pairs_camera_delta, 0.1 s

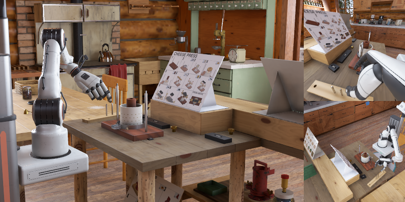R -259 -15 2455, 44 76 49, 63 13 -77, 46, tips 21 20 176, 21 113 178, 9 62 106, -14 57 94, -30 55 84. Base. Camera 567, 0 -98 -18

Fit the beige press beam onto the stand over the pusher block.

position x=+9 y=+16 z=+54 rotation rx=+1.0 ry=-2.0 rz=-0.1 grip=+1 thumb thumb_x=+0 thumb_y=+0 thumb_z=+0 index index_x=+0 index_y=+0 index_z=+0 middle middle_x=+0 middle_y=+0 middle_z=-1 ring ring_x=+0 ring_y=+1 ring_z=-1 little little_x=+0 little_y=+1 little_z=+0
